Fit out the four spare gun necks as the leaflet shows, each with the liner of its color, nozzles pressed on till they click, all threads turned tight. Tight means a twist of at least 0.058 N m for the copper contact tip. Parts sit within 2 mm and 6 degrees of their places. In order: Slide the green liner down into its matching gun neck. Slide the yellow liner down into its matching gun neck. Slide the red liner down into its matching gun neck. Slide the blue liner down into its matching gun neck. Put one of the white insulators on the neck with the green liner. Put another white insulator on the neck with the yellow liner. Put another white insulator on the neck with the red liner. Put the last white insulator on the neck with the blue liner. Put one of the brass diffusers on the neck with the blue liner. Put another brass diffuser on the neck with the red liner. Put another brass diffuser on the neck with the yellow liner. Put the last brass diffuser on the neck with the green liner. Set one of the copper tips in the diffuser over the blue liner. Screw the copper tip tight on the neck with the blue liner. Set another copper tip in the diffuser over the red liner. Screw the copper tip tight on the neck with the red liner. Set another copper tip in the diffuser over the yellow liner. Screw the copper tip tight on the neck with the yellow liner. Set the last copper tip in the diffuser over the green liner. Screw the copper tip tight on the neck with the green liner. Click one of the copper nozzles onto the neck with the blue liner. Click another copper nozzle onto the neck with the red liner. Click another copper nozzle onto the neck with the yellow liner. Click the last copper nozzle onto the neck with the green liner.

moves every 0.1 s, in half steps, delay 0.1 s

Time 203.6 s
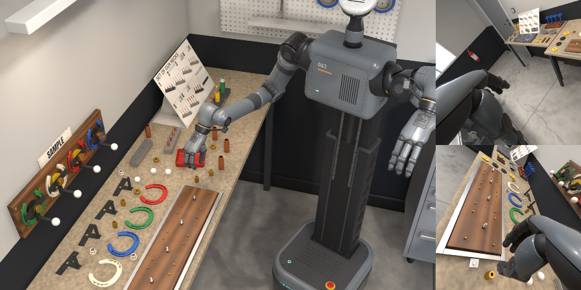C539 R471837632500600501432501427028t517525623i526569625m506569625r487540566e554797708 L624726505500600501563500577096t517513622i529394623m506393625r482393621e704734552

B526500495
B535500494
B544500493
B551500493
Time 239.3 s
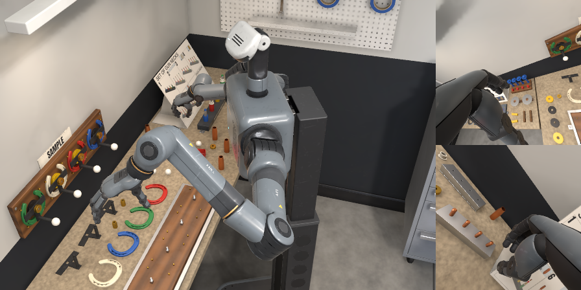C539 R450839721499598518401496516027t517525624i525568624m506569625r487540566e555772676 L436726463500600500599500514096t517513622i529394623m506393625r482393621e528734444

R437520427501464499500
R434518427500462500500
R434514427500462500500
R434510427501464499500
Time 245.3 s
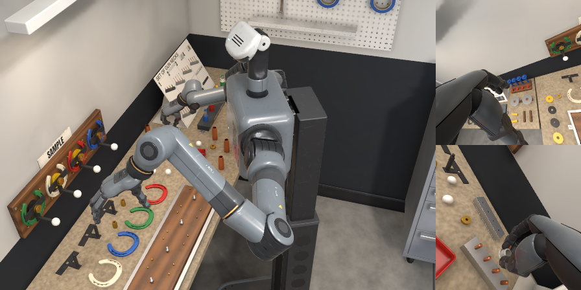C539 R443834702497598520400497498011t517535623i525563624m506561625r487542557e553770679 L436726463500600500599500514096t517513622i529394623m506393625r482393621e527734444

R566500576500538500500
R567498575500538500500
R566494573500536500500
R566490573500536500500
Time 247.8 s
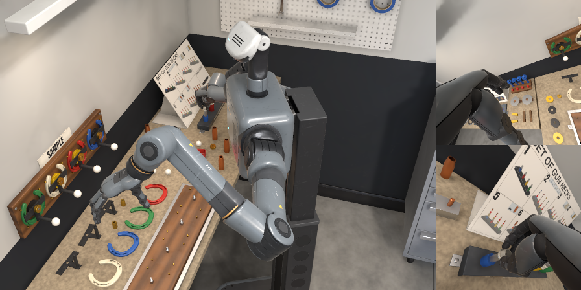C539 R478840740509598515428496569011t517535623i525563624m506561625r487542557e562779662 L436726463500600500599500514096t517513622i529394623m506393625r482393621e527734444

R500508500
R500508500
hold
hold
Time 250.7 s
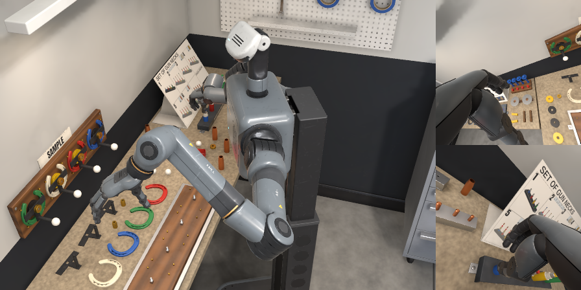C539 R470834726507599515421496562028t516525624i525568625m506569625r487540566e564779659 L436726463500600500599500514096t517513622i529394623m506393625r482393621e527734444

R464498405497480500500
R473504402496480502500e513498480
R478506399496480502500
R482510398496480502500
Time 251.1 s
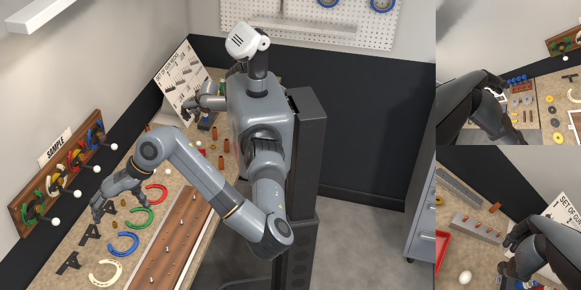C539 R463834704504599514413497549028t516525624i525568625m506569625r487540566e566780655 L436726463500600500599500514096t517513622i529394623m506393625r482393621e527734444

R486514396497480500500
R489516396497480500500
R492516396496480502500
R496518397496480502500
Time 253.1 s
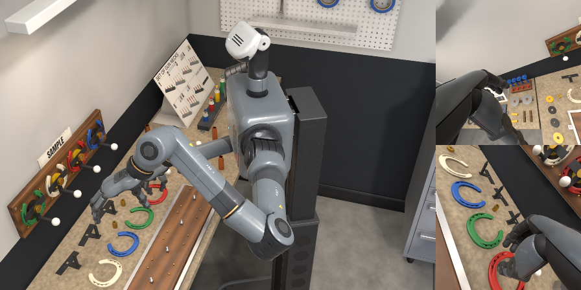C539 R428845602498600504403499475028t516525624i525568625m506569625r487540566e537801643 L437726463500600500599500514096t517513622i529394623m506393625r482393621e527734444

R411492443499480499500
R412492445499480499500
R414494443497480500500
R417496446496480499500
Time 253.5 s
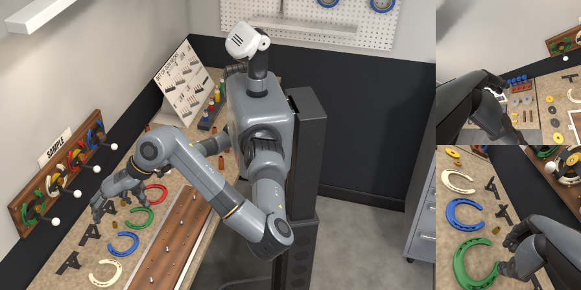C539 R408843590499600503408500460028t516525624i525568625m506569625r487540566e513805640 L436726463500600500599500514096t517513622i529394623m506393625r482393621e527734444

R423498451496480499500
R434504459497480500500
R450510468497480500500
R472518483497484500500
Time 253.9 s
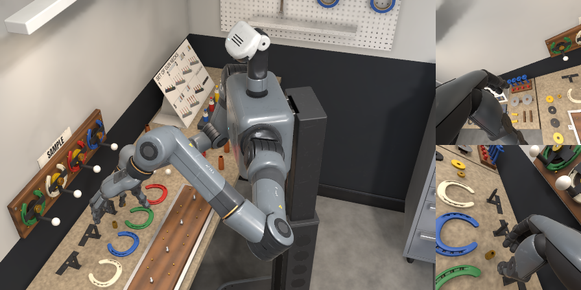C539 R392844580500600501415500447028t516525624i525568625m506569625r487540566e493802636 L436726463500600500599500514096t517513622i529394623m506393625r482393621e528734444

R490524493497490500500
R499516499500494500500
hold
hold
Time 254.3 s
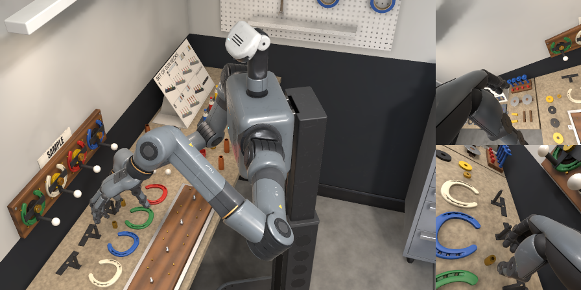C539 R390847578500600500419500441028t516525624i525568625m506569625r487540566e487800635 L436726463500600500599500514096t517513622i529394623m506393625r482393621e527734444

hold
R503518494
R506536487
R507548490e499500501
R504552496e492496512
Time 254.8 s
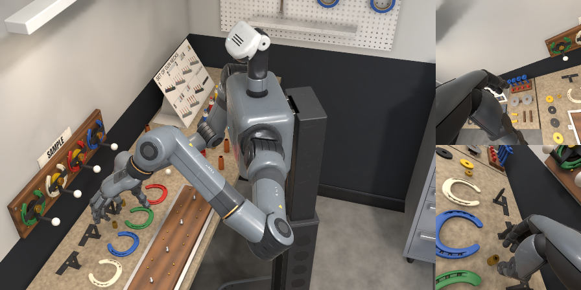C539 R390851577500600500419500441028t516525624i525568625m506569625r487540566e488800634 L436726463500600500599500514096t517513622i529394623m506393625r482393621e527734444

R500546500e493496507
R500534500t500503500i500498500m500497500
R500520500t500505500i500496500m500495500
R500508500t500505500i500496500m500495500
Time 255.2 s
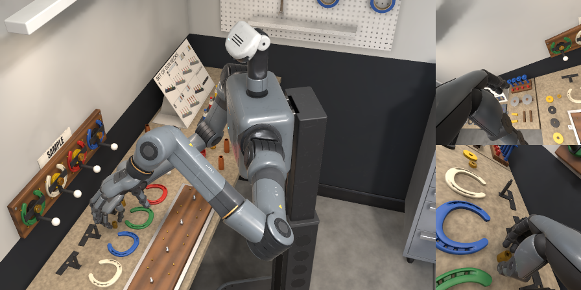C539 R391861576500600500419500441026t516525624i525568625m506568625r487540566e486800635 L436726463500600500599500514096t517513622i529394623m506393625r482393621e527734444

R500502500t500505500i500495500m500495500
Rt500504500i500495500m500495500
Rt500504500i500495500m500495500
Rt501500500i500497500m500499500
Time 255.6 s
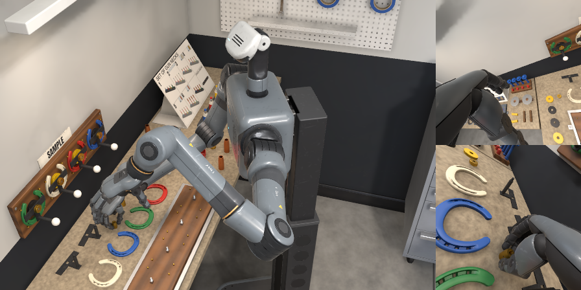C539 R391862576500600500419500441015t516531624i525562625m506562625r487540566e486800635 L437726463500600500599500514096t517513622i529394623m506393625r482393621e527734444

Rt501506498i500498499m500498498
Rt501513496i500496498m500495497r500500497
Rt501517495i500494498m500493497
Rt501515495i499493497r500500497
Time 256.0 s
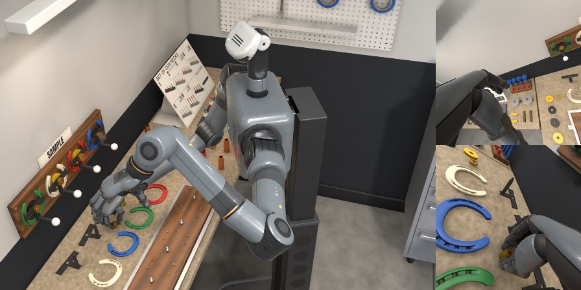C539 R391862576500600500419500441012t517532623i525561625m506560624r487540566e486800635 L436726463500600500599500514096t517513622i529394623m506393625r482393621e527734444

Ri499492497r500500497
Rm500493497r500500497
R500496500r500500497
R504480504499506501500
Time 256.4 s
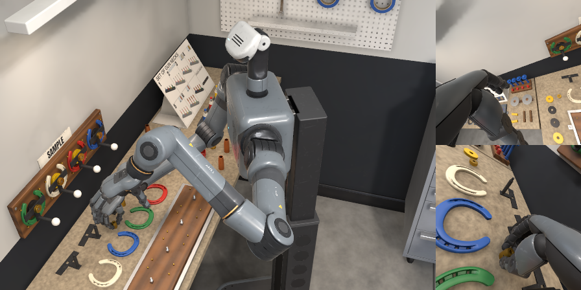C539 R391862576500600500419500441011t517534623i525561624m506560624r487541561e486800635 L436726463500600500599500514096t517513622i529394623m506393625r482393621e527734444

R512460511499514501500r500501497
R527442524500520500500
R541430538500522500500
R549434547500524500500r500501499
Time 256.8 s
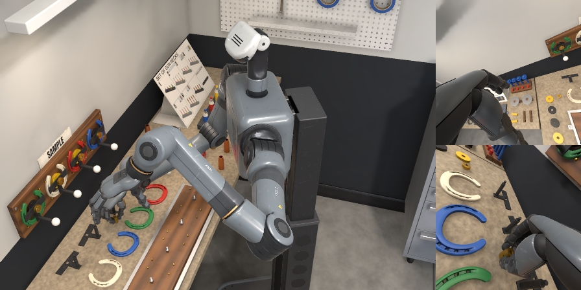C539 R394854578499600500414499448011t517534623i525561624m506560624r487541558e492802636 L436726463500600500599500514096t517513622i529394623m506393625r482393621e527734444

R551442554500524500500
R553456567500524500500
R553468578500524500500
R551476590501524499500
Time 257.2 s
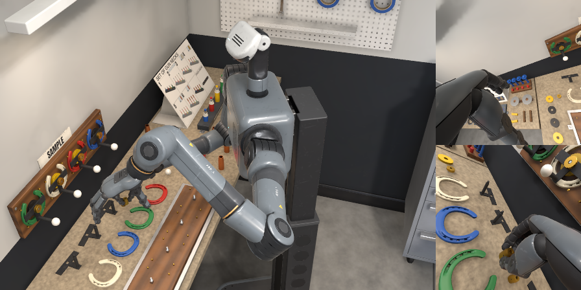C539 R405842590499600499406498465011t517534623i525561624m506560624r487542557e507804642 L437726463500600500599500514096t517513622i529394623m506393625r482393621e527734444

R551482595501524499500
R552490598500524500500
R550494599500524500500
R547496600500524500500
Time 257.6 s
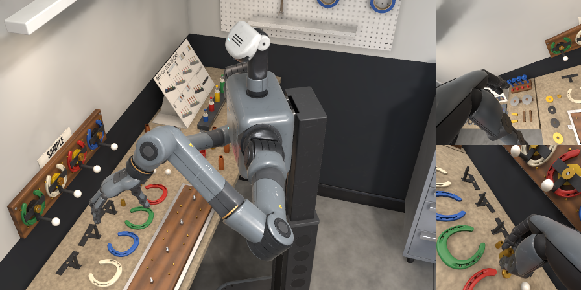C539 R416838610498600499402498482011t517534623i525561624m506560624r487542557e524802648 L436726463500600500599500514096t517513622i529394623m506393625r482393621e527734444

R546500598501524499500
R546502598501522499500
R545502600500522500500
R545502600500524500500
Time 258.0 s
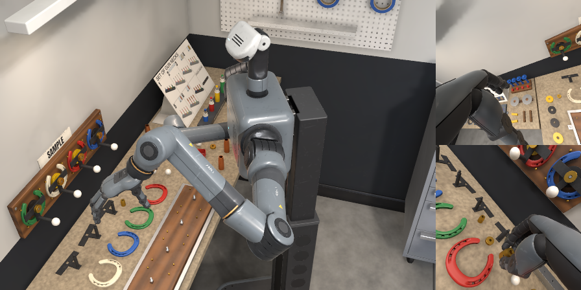C539 R426837632498600499400498500011t517534623i525561624m506560624r487542557e539797652 L436726463500600500599500514096t517513622i529394623m506393625r482393621e527734444

R545502600500524500500
R546502598500524500500
R546500598501524501500
R546498598503524500500
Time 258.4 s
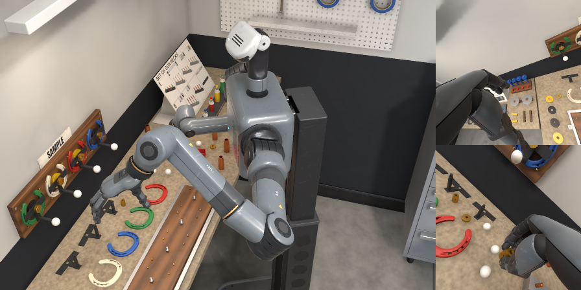C539 R436838654498600499402498518011t517534623i525561624m506560624r486542557e551791653 L437726463500600500599500514096t517513622i529394623m506393625r482393621e527734444

R546496598501524499500
R545496600500524500500
R547496600500524500500
R547494600501524501500
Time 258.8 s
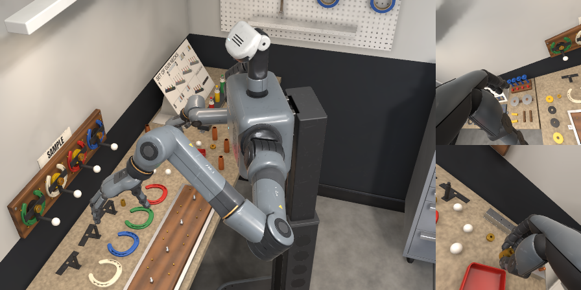C539 R446837676497600499407498536011t517534623i525561624m506560624r487542557e559786653 L436726463500600500599500514096t517513622i529394623m506393625r482393621e527734444

R546492598501524501500
R547490597501524499500e516478512
R547488597501524499500
R547488597501524501500
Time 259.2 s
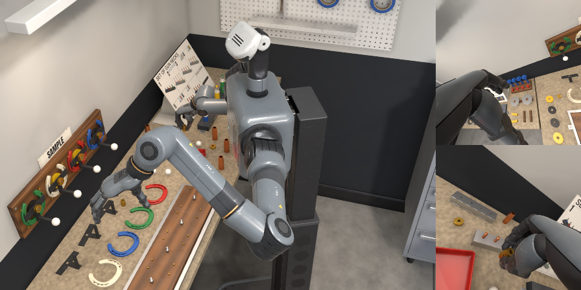C539 R457835698497600500415498552011t517534623i525561624m506560624r487542557e564781655 L437726463500600500599500514096t517513622i529394623m506393625r482393621e527734444

R547486597501522501500
R550486597500520500500
R549488595500518500500
R544490588
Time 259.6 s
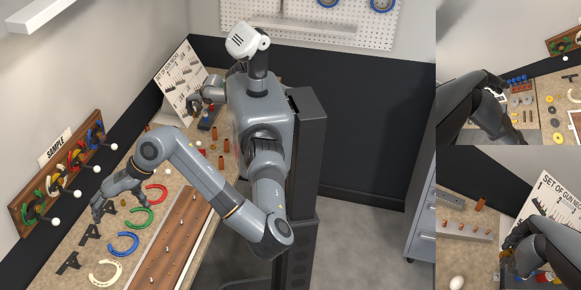C539 R468833719496600500425498566011t517534623i525561624m506560624r486542557e566777658 L436726463500600500599500514096t517513622i529394623m506393625r482393621e528734444

R538494580
R533502565
R525510547
R513520525
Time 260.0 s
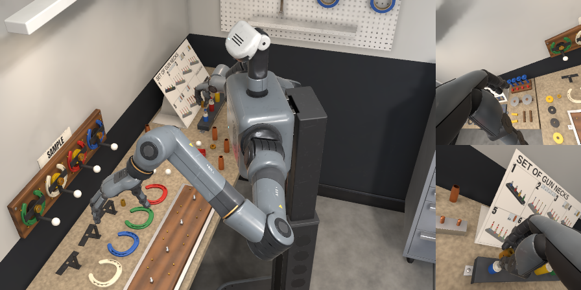C539 R476832737496600500428497569011t517534623i525561624m506560624r487542557e566772665 L436726464500600500599500514096t517513622i529394623m506393625r482393621e528734444

R503526508
R500518500
hold
hold
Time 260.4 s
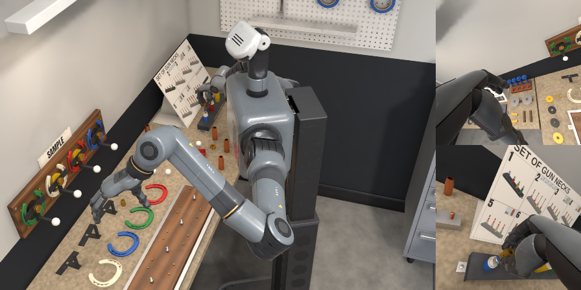C539 R478836740496600500428497569011t517534623i525561624m506560624r487542557e565773665 L436726463500600500599500514096t517513622i529394623m506393625r482393621e528734444

hold
R500504500503500500500
R497508500504500498500
R497510500
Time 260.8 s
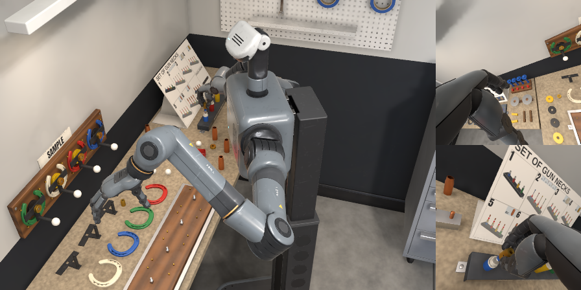C539 R478837740497600502428496569011t517534623i525561624m506560624r486542557e565773665 L437726463500600500599500514096t517513622i529394623m506393625r482393621e528734444

R499508499
R500508500
R500508500
R500508500
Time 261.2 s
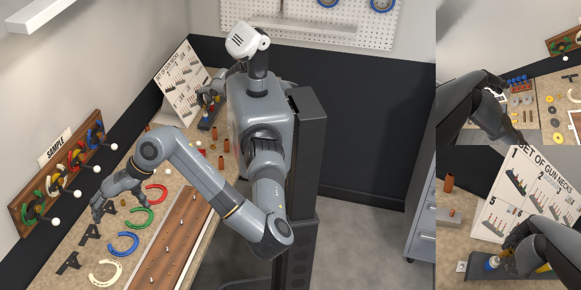C539 R478839740497600502428496569011t517534623i525561624m506560624r486542557e564775665 L436726463500600500599500514096t517513622i529394623m506393625r482393621e528734444

R501508501
R500508500
R500506500
hold
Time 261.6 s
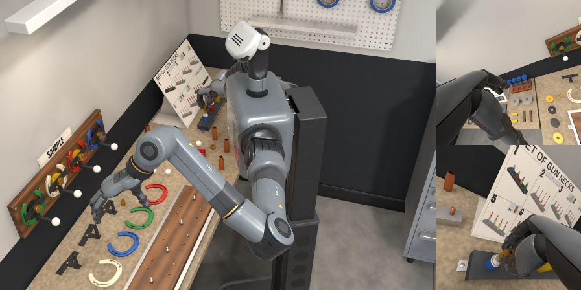C539 R478841740497600502428496569011t517534623i525561624m506560624r486542557e563775664 L436726463500600500599500514096t517513622i529394623m506393625r482393621e528734444

hold
hold
R500506500
R500512500
R500514500
